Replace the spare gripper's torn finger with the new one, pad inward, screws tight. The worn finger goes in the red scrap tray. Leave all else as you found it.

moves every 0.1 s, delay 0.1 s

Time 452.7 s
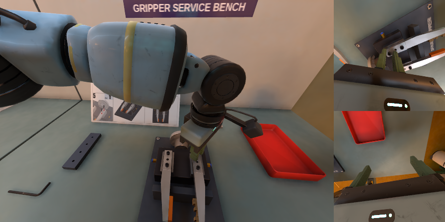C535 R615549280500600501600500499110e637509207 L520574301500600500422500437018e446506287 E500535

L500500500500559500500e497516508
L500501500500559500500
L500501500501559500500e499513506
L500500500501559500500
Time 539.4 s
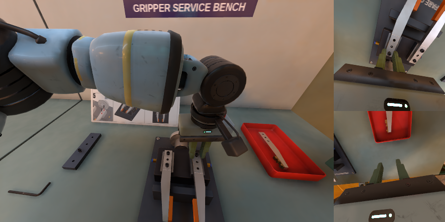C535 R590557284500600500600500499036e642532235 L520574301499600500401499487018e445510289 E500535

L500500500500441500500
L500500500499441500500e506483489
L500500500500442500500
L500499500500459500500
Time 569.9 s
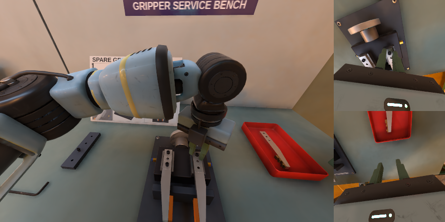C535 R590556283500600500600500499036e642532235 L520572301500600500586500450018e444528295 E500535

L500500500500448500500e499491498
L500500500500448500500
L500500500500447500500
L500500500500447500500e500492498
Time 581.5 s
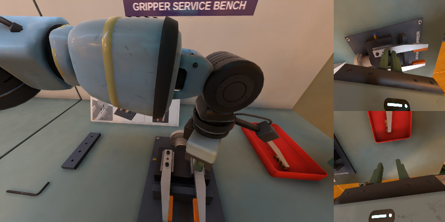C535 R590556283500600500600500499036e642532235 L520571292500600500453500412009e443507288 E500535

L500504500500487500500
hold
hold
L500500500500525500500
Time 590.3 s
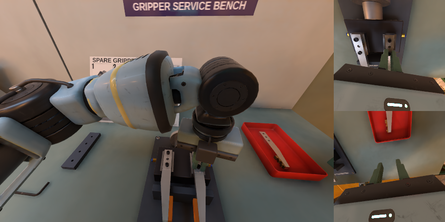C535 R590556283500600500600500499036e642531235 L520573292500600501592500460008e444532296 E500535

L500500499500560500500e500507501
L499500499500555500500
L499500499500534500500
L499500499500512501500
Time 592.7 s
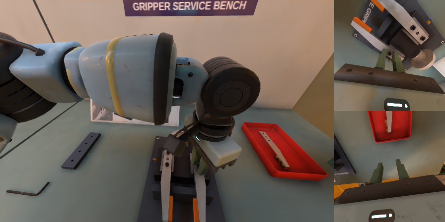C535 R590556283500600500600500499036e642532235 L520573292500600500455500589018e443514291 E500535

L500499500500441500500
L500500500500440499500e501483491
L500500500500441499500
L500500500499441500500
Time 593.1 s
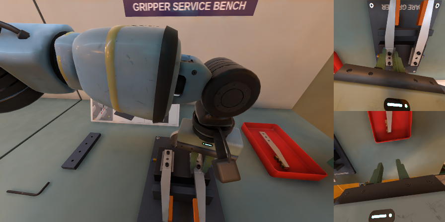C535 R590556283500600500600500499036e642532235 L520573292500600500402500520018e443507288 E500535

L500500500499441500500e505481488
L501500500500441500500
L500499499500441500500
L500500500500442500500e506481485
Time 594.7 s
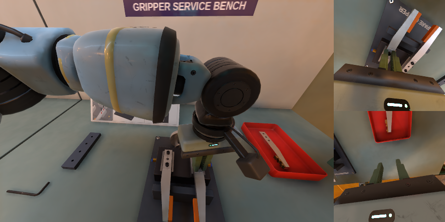C535 R590556283500600500600500499036e642532235 L520573291500600500400500497009e443511290 E500535

L501500501500559500500e499512505
L501500501500559499500
L501500500501559499500
L501500500501559500500e501512504
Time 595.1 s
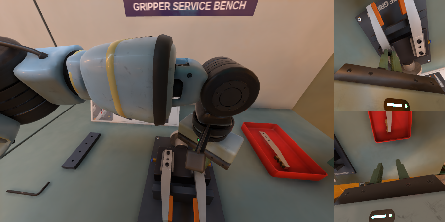C535 R590556283500600500600500499036e642532235 L519573292500600499435500576009e443517292 E500535

L501500500500556500500e501503501
L501500500500553500500
L501500500500554500500e501510503
L501500499500557500500
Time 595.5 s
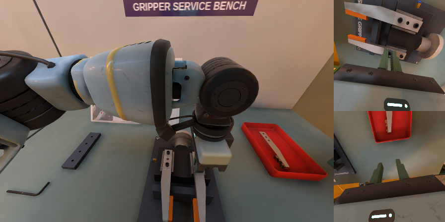C535 R590556283500600500600500499036e642532235 L519573292500600500514500599009e443521294 E500535

L501500499500559500500e501511503
L501500499500560500500
L501500499500559500500e500508502
L501500499500559500500
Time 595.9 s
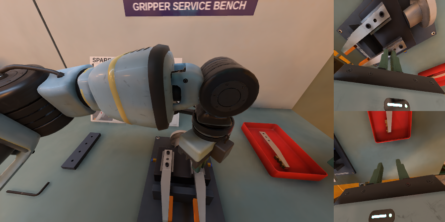C535 R590556283500600500600500499036e642532235 L519573292499600500585500552009e443526295 E500535

L501500499500560500500
L500500498500560500500e501510502
L500500498500559500500
L500500499500559500500e501506501
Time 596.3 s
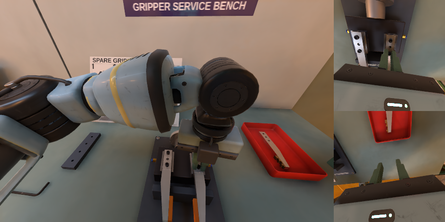C535 R590556283500600500600500499036e642532235 L520573292500600501594500466009e444530296 E500535

L500500499500559500500
L499500499500559500500
L499500499500542500500e501504501
L499500499500518501500
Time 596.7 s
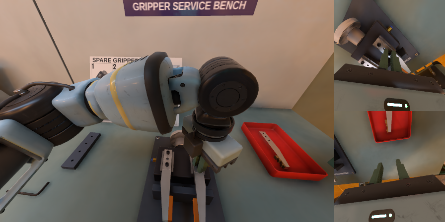C535 R590556283500600500600500499036e642531235 L520573292501600501533500406009e444534296 E500535

hold
hold
L499500499499474500510e497482497
L499500499499450500500
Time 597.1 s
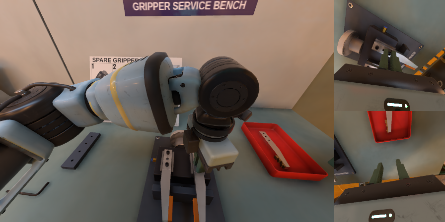C535 R590556283500600500600500499036e642531235 L520573292500600501517500402009e444534296 E500535

L500500500500441500500e499485497
L500500500500440500500
L500500501500440500500e500488497
L500500500500441500500
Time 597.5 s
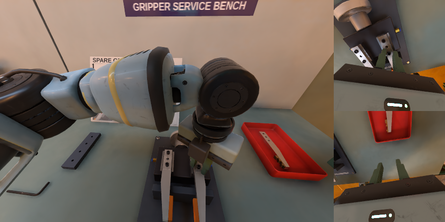C535 R590556283500600500600500499036e642532235 L520573292500600500584500445019e443527295 E500535

L500500500499441500500e499489497
L500499500499441500500
L499499500500444500500e499487496
L500500500500447500500e499493498
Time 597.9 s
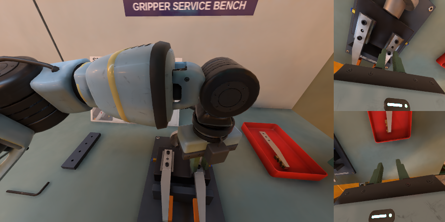C535 R590556283500600500600500499036e642531235 L520573292500600500595500531019e443522294 E500535

L500500500500446500500
L500500500500443500500
L500500500500441500500e500487495
L500500500499441500500
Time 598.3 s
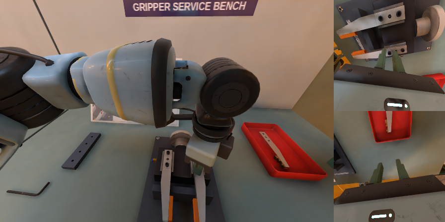C535 R590556284500600500600500499036e642532235 L520573292500600500541500591019e443519293 E500535

L500500500499441500500e500485494
L500500500500441500500
L500500500500441500500e501483492
L500500500500441500500
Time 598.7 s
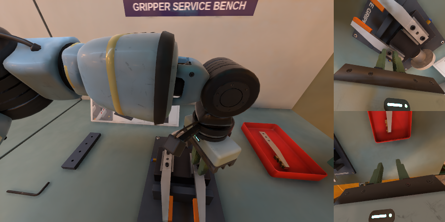C535 R590556283500600500600500499036e642532235 L520573292500600500455500589019e443512290 E500535

L500499500500441500500
L501499500500441499500e502482490
L500500500500441499500
L500500499500441500500e504481488
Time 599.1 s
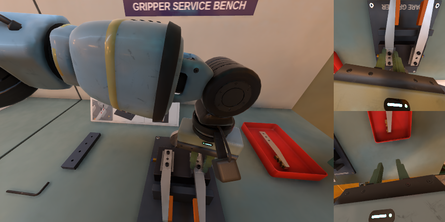C535 R590556283500600500600500499036e642531235 L520573292500600500402500520019e444505286 E500535

L500500500499441500500
L500500500500441500500e506481486
L500500500500441500500
L500500500500441500500e509480482
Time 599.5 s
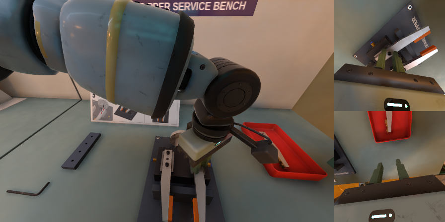C535 R590556283500600500600500499036e642532235 L520573292500600500423500436019e446497281 E500535

L500500500500458500500
L500499500500483500500
hold
hold
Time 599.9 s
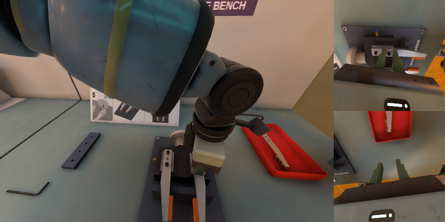C535 R590556283500600500600500499036e642532235 L520573292500600500472500404019e449491276 E500535

L500500499500525500481e488525522
L500500500500550500500e481546537
L499501502500559500500
L499501501500559500500
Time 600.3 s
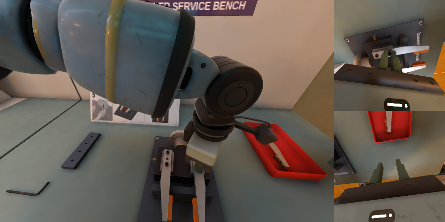C535 R590556283500600500600500499036e641531235 L520572291500600500440500420009e445501284 E500535

L499501501500559500500e496519511
L499501502500560500500
L500501502500560500500e498517508
L500501502501560500500
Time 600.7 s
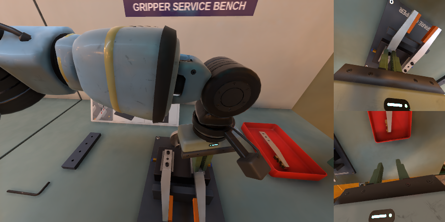C535 R590556284500600500600500499036e642532235 L520573291500600499400500497009e443511290 E500535

L501501502501559499500e499514506
L501501502500559499500
L502501501500560500500
L502501501501559500500e501512504
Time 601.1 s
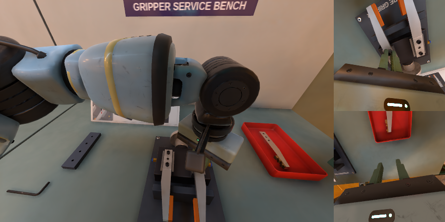C535 R590556283500600500600500499036e642532235 L519573291500600499435500576009e443517292 E500535

L502501501500556499500e500503501
L502501500500554499500
L502501500500555499500
L502501499500558500500e501510503
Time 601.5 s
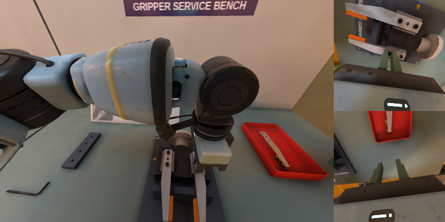C535 R590556283500600500600500499036e642532235 L519573292499600500513500599009e443521294 E500535

L502501499500560500500
L502501498500560500500
L502501498500560499500e501512503
L502501498499560500500
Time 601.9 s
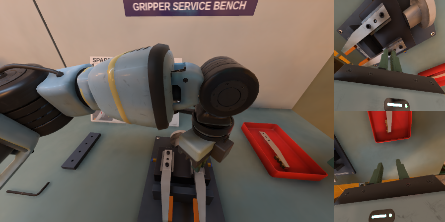C535 R590556283500600500600500499036e642532235 L519573292499600501585500553009e443526295 E500535

L501501498499560500500e503510502
L501501497500560500500
L500501497500560500500e500509502
Re501500499 L500501498500560500500
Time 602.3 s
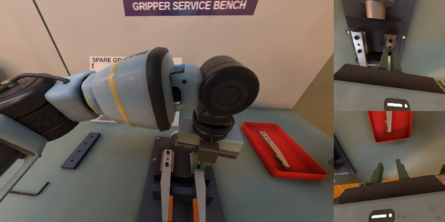C535 R590556283500600500600500499036e642531235 L520572292500600501594500467009e444530296 E500535

L499501498499560501500e501507501
L499501498500559501500
L498501498500542501500
L498501499500518500500
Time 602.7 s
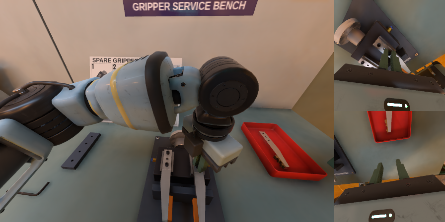C535 R590556283500600500600500499036e641532235 L520573292501600501534500406009e444534296 E500535

hold
hold
L498501499499476501510e496481497
L498501499499451501500
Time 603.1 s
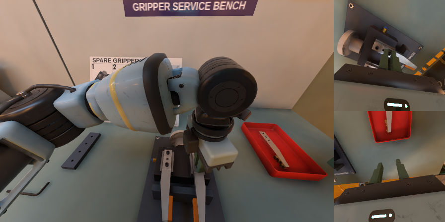C535 R590556283500600500600500499036e642532235 L520573292501600501518500402009e444535297 E500535

L499500500500441501500e499482496
L500500500499441500500
L500499500500441500500e500488497
L500499500500441500500
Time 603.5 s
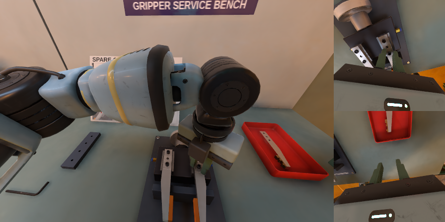C535 R590556283500600500600500499036e642531235 L520572291500600500584500445019e443526295 E500535

L500500500500441500500e499488497
L500500500499441500500
L500500500499444500500e499487496
L500500500500447500500e499494498
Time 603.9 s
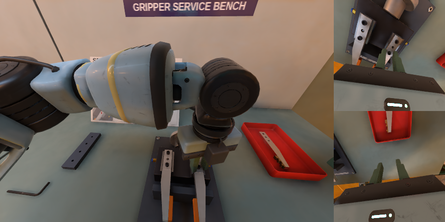C535 R590556284500600500600500499036e642532235 L520573292500600500595500531019e443522294 E500535

L500499500500446500500
L500500500500443500500e500492497
L500500500500441500500
L500500500500441500500e500485494
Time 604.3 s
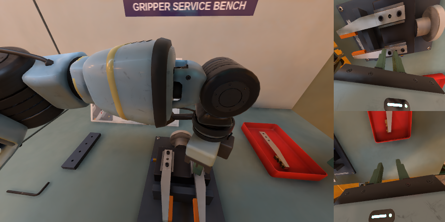C535 R590556283500600500600500499036e642532235 L520573292500600500541500591019e443518293 E500535

L500500500500441500500
L500500500500441500500e500484493
L500500500499441499500
L500500500499441499500e501483492
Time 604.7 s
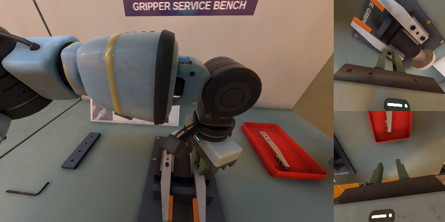C535 R590556283500600500600500499036e642532235 L520573292499600500455500589019e443512290 E500535

L500500500500441500500
L501499500500441500500
L501500499500441500500e503484490
L500500500500441500500e505480487
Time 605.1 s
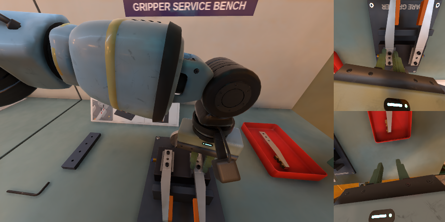C535 R590556283500600500600500499036e642532235 L520573292500600500402500521019e444505287 E500535

L500500500500441500500
L500499500500441499500e505481486
L500500500500441499500
L500500500500442500500e509481483
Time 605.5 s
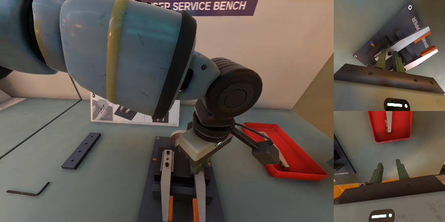C535 R590556283500600500600500499036e642532235 L520573292500600500423500436019e446497281 E500535

L500500500499458500500
L500499500500482500500
hold
hold
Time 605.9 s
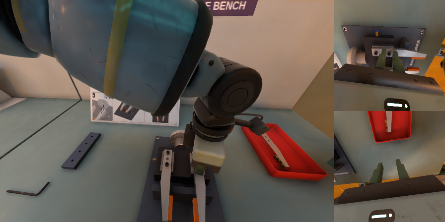C535 R590556283500600500600500499036e642532236 L520573292500600500473500404019e449491276 E500535

L500501499500526500481e488525522
L500500500500550500500e481546537
L499500503500558500500
L498500501500559500500
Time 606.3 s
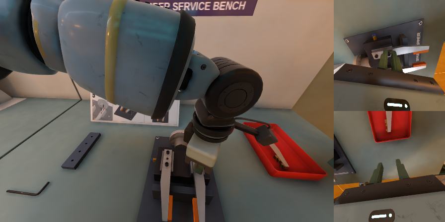C535 R590556283500600500600500499036e642532235 L520573291500600500440500420009e445501284 E500535

L499500501501560500500e496517510
L499500502500560500500
L500500502500559500500
L500500502501559500500e499516507
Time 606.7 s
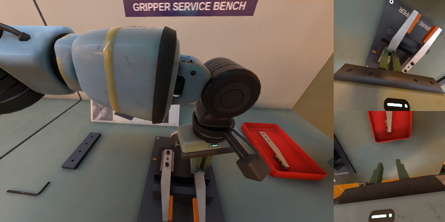C535 R590556284500600500600500499036e642532236 L520573291500600499400500497008e443511290 E500535

L501500502501559500500
L501500502501560500500e500513505
L502500502500560499500
L502500501500559499500e500511504
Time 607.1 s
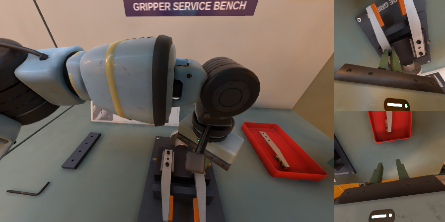C535 R590556283500600500600500499036e642532235 L519573291499600500435500576008e443517292 E500535

L503500501500556499500e501503501
L503500500501553499500
L503500500501554499500
L503500499500558499500e501510503
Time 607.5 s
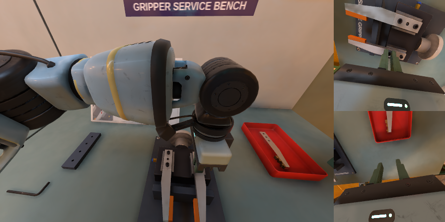C535 R590556283500600500600500499036e642532235 L519573292499600500514500599008e443521294 E500535

L503500499500559500500
L502500498500560500500
L502500498499560499500e501512503
L502500497499560500500
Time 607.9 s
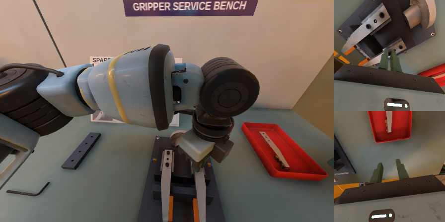C535 R590556283500600500600500499036e642532235 L519573292499600501585500553008e443526295 E500535

L501500497500559500500e501509502
L501500497499560500500
L500500497499560500500e502507501
L499500497500560500500
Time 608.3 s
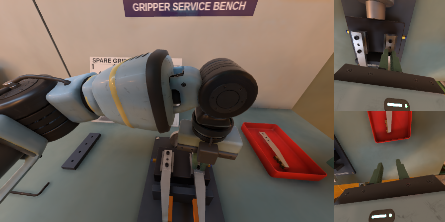C535 R590557284500600500600500499036e642532235 L520573292500600501594500467008e444531296 E500535

L499500497500560501500
L498500498500559501500e502506502
L498500498499542501500
L498500499499518501500
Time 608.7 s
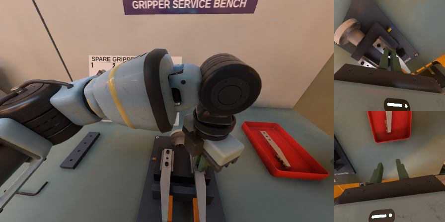C535 R590555283500600500600500499036e641531235 L520572292501600501534500406008e444533296 E500535

hold
hold
L498500499500476501510
L498500499500452501500e497493499
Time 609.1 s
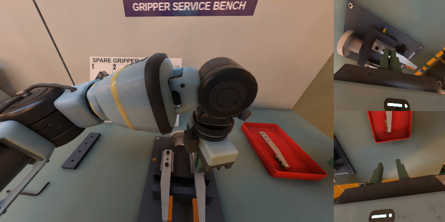C535 R590556283500600500600500499036e641532235 L520573292501600500518500402008e444534297 E500535

L498501499500443500500
L500500500500442500500e499490498
L500500500499443500500
L500499500499443500500
